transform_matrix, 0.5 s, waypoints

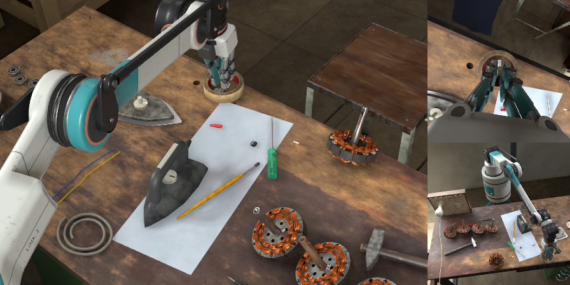R 453 828 47, 8 16 -98, 81 -58 -3, 12. Camera 420 -417 1102, 0 70 -71, 99 -7 -8
matrix: 0.575 0.814 0.083 0.453 0.798 -0.580 0.165 0.828 0.183 -0.028 -0.983 0.047; gripper: 0.012

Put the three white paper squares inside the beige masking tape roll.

matrix: 0.575 0.814 0.085 0.452 0.797 -0.580 0.166 0.828 0.185 -0.028 -0.982 0.081
